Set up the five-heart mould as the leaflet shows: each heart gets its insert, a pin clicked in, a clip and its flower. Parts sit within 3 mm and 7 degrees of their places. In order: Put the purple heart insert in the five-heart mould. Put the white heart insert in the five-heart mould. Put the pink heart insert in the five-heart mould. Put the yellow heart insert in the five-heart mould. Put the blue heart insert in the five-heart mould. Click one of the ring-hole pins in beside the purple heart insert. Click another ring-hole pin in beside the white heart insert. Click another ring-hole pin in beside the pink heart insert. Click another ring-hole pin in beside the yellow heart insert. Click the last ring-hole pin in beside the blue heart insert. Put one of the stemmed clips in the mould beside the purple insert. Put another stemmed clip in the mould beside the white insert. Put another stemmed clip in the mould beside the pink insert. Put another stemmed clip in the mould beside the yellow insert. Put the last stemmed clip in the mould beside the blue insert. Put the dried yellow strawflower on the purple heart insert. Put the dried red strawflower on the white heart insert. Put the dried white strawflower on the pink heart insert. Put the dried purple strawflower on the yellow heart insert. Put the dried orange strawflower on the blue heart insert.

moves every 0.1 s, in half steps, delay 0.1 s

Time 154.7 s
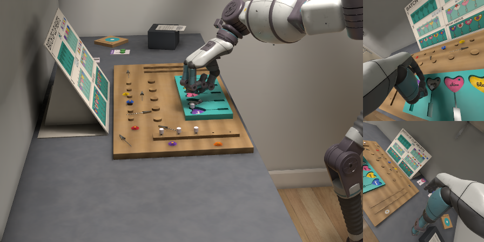C524 R501609790500600499412499453119t521486652i530630654m506630655e599478835 L517664663494600496584507553000t524455633i527431635m509446591e614586591

L503500509503572497500e541470462
L501498510503576497500e536468468
L501498510503576497500e526464478
L500504508503570497500e513462488
L500514508504560496500
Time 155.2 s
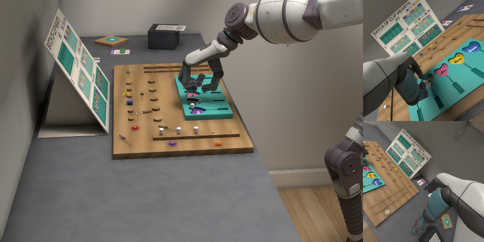C524 R501609789499600499412499453119t521486652i530630654m506630655e599478835 L517664666497600499599503490002t524458633i527425635m509446593e622577583

L498514507503542497500
L498512504501526499500
L500508500501514499500
L500504500
hold
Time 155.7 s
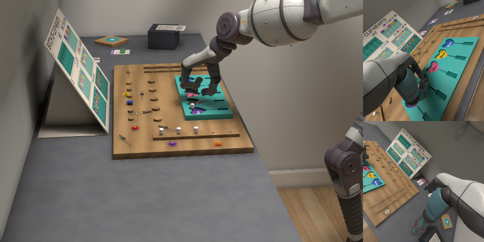C524 R501609789499600499412499453119t521486652i530630654m506630655e599478835 L517667667498600500590501456002t524458633i527425635m509446593e621572583

hold
L499506499
L499512499
L499518499501500501500e499506501
L499518499e499506501
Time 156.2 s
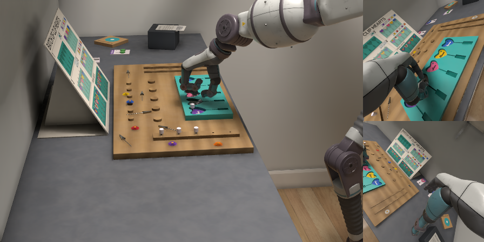C524 R501609789499600499412499453119t521486652i530630654m506630655e599478835 L517668667499600501590501456002t524458633i527425635m509446593e621573584

L501514499e500508500
L500508500
L497504500
L494500503
L494500505
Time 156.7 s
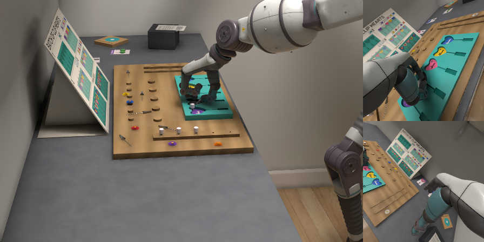C524 R501609789499600499412499453119t521486652i530630654m506630655e599478835 L517671667498600501590502456002t524458633i527425635m509446593e621575584

L493500504
L493500504
L491500505
L491500505
L493500504
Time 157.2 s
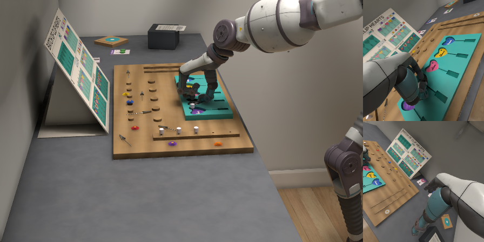C524 R501609789499600499412499453119t521486652i530630654m506630655e599478835 L515671668498600501590502456002t524458633i527425635m509446593e619575586

L494502503
L496504501
L499506499
L500506500
hold
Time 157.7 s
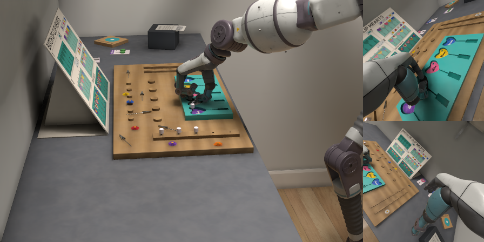C524 R501609789499600499412499453119t521486652i530630654m506630655e599478835 L513672669498600501590502456002t524458633i527425635m509446593e618576586

hold
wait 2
L500502500
L500504500
L500504500
hold
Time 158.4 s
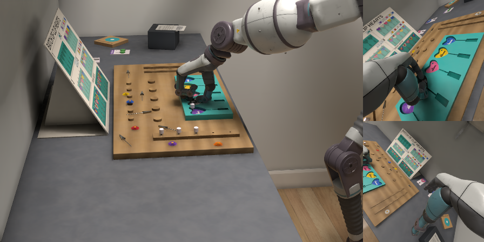C524 R501609789499600499412499453119t521486652i530630654m506630655e599478835 L513673669498600501590502456002t524458633i527425635m509446593e618576586

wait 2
L503504500i500500501
L504504502t500496501i500503501
L503502503t500495500i500505500
Li501505500
L500502500t501496500i501505500
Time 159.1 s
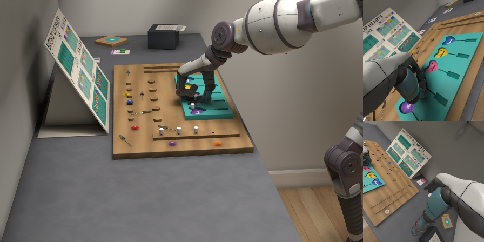C524 R501609789499600499412499453119t521486652i530630654m506630655e599478835 L514673669498600501590502456000t524454633i527428636m509446593e618576586

Lt501500500i501502499
L500504500t501498498i501504497m500500497
Lt501497497m500501496
Lt500495498i500504498m500501496
Lt500495498m500500496
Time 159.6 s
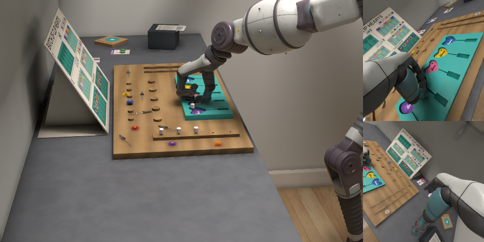C524 R501609789499600499412499453119t521486652i530630654m506630655e599478835 L514673669498600501590502456000t524455633i528429635m509446590e618576586

Lm500500496
hold
Lm500500496
L500498500
L500494500m500500496
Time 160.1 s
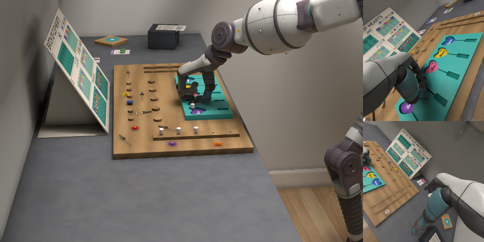C524 R501609789499600499412499453119t521486652i530630654m506630655e599478835 L514673669498600501590502456000t524455633i527429636m509446583e618576586

L499490499
L499488499m500499497
L500486500
L500490500
Lt501496498m500499499
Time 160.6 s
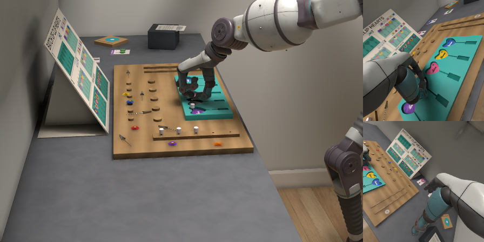C524 R501609789499600499412499453119t521486652i530630654m506630655e599478835 L514670669498600501590502456000t524455633i527429636m509445579e618575586

hold
L500500500
hold
L497496500500504500500
L492490500500512500500
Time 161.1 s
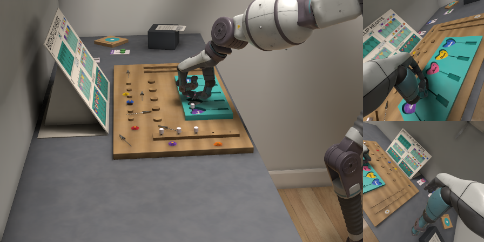C524 R501609789499600499412499453119t521486652i530630654m506630655e599478835 L514670669498600501589502455000t524455633i527429636m509445579e618574586

L486486500500524500500e484464512
L479482495499534501500e480462516
L472480494497540503500e487496512
L470480495497544503500e494552505
L472484491497546503500e501588504
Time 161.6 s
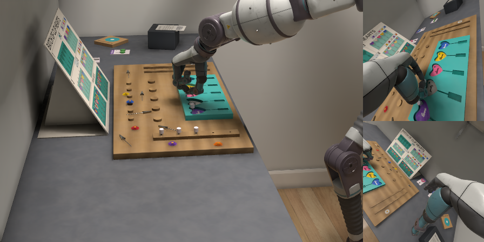C524 R501609790499600499412499453119t521486652i530630654m506630655e599478835 L508665668497600499573502432000t524455633i527429636m509445579e615570588

L472488485498548504500e500604511
L467490479498556504500e485586528
L467502476498562504500e468564544
L464500476498564507500e453538555
L465500472498564507500e444522564
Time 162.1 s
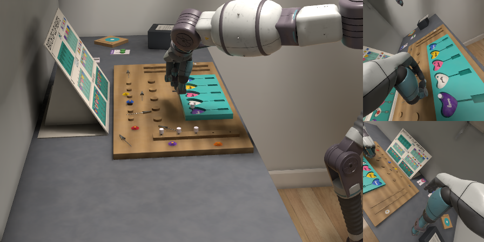C524 R501609789499600500412499453119t521486652i530630654m506630655e599478835 L500663663492600501530503405000t524455633i527429636m509445579e612592594

L470502468498566504500e444510572
L474504467498562504500e438502577
L478510468498554504500e443496576
L485518473497544503500
L491526481496530501500
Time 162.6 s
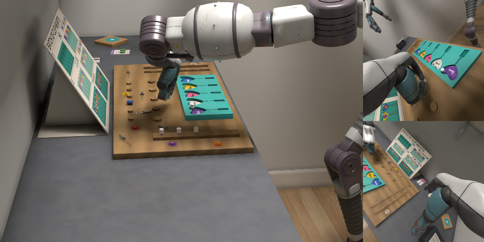C524 R501609789499600500412499453119t521486652i530630654m506630655e599478835 L493664655488599508474505404000t524455633i527429636m509445579e597596612

L496532490496518501500
L499526496
L499516496
L499512499
L500514500
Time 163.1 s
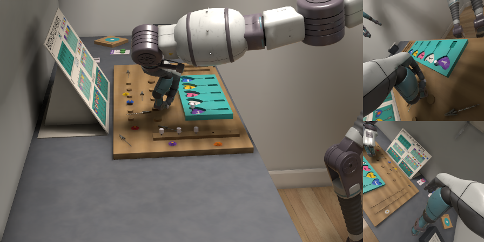C524 R501609789499600499412499453119t521486652i530630654m506630655e599478835 L492671653488599508463503407000t524455633i527429636m509445579e592598621

L500516500
L500516500
L500512500
L500506500
hold
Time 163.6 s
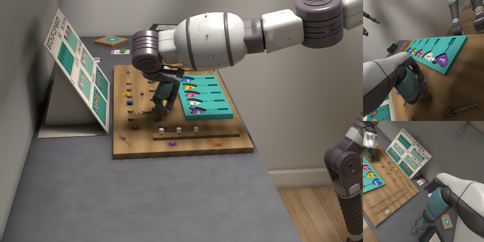C524 R501609789499600499412499453119t521486652i530630654m506630655e599478835 L492674653488599508463503407000t524455633i527429636m509445579e592600623

hold
Lt501497499i501503498
Lt500499500i500501500
Lt500501500i500499500
hold
Lt500502500i500498500
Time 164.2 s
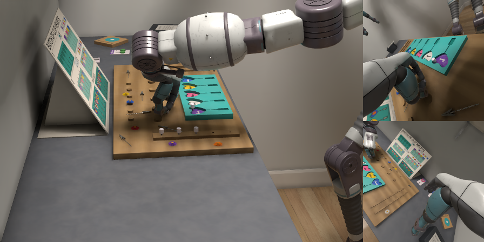C524 R501609789499600499412499453119t521486652i530630654m506630655e599478835 L492674653488599508463503407000t524455633i527429636m509445579e592600623

Lt500504500i499496500m500501506
Lt500507500i499493500m500500507
Lt500507500i499493499m500500507
Lm500500507
Lm500500506
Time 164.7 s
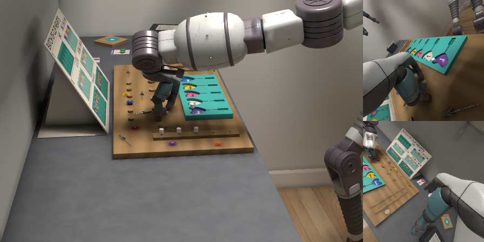C524 R501609789499600499412499453119t521486652i530630654m506630655e599478835 L492674653488599508463503407010t524463633i526420635m509445587e592599623

Li500499500m500500505
hold
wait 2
L500498500
L500490500
L500480500
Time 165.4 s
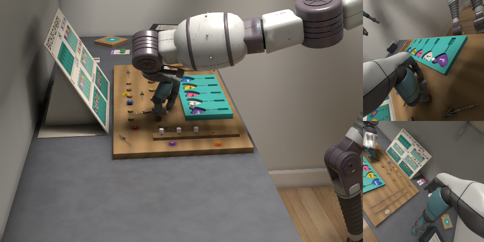C524 R501609789499600499412499453119t521486652i530630654m506630655e599478835 L492674653488599508463503407011t524464633i526419635m509445592e592599622

L500474500
L500474500
L500478500
L501484501
L500492500e499488499
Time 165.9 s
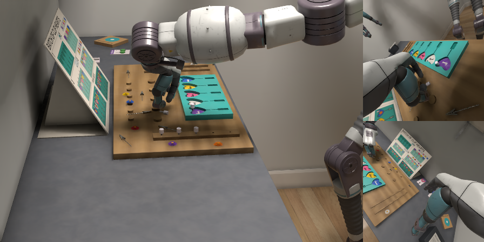C524 R501609789499600499412499453119t521486652i530630654m506630655e599478835 L492668653488599508463503407011t524464633i526419635m509445592e592597620

hold
L500498500
hold
hold
L500500500500492497500
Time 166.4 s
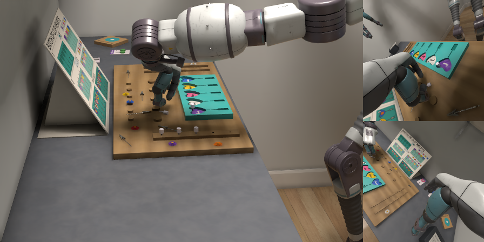C524 R501609789499600499412499453119t521486652i530630654m506630655e599478835 L492667653488599508463503407011t524464633i526419635m509445592e593595620

L500500500499480496500
L499500501499464493500
L500500503499450490500
L500500503499440487500e537500446
L500498500503434486500
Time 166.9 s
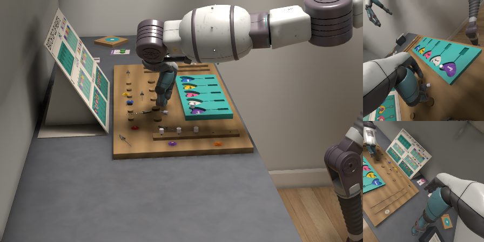C524 R501609789500600499412499453119t521486652i530630654m506630655e599478835 L492667653493600504488503401011t524464633i526419635m509445592e597597614

L500498500506432486500
L501500501507430487500e543492443
L500500503507430487500
L500498500509430489500
L501502499512430492500e541478450
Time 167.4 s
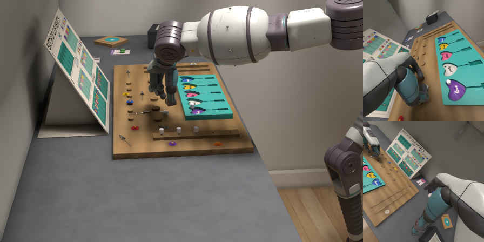C524 R501609789499600499412499453119t521486652i530630654m506630655e599478835 L492667653505600507556503417011t524464633i526419635m509445592e609594598

L501500499513432493500
L503498500511436495500e528450463
L504500502513442496500e518436472
L504500499511446497500
L504502499509454497500
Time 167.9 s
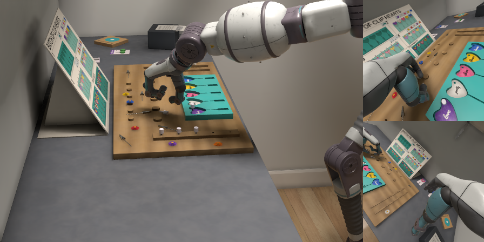C524 R501609789499600499412499453119t521486652i530630654m506630655e599478835 L493667654503598521593505464011t524464633i526419635m509445592e615579589

L503502500508458500500e504456493
L503500500508458500500e512488489
L504500502510458499500e520526484
L503500500508456500500e529560481
L504502502510454502500e534588484
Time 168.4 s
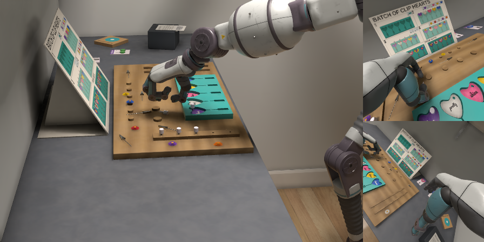C524 R501609789500600499412499453119t521486652i530630654m506630655e599478835 L493667654494595530600505505011t524464633i526419635m509445592e619580586

L503500500511444503500e533596491
L504502502511436506500
L506504503511430509500
L506502503510430510500e499568523
L505504506510430510500
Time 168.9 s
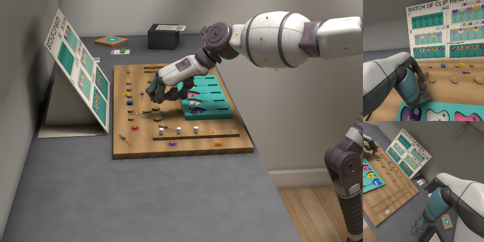C524 R501609789499600499412499453119t521486652i530630654m506630655e599478835 L494667654474591531585506553011t524464633i526419635m509445592e624599586

L505502509508430512500e475556543
L505510509505438511500e470548547
L504514507503450509500e470540547
L503516506500464506500e476532539
L503514506500478503500e482520528
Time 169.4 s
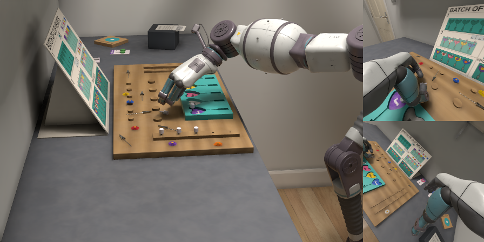C524 R501609789499600499412499453119t521486652i530630654m506630655e599478835 L494667655450585517541506591011t524464633i526419635m509445592e619613596

L503510503499490501500
hold
hold
hold
L495510491500498497500
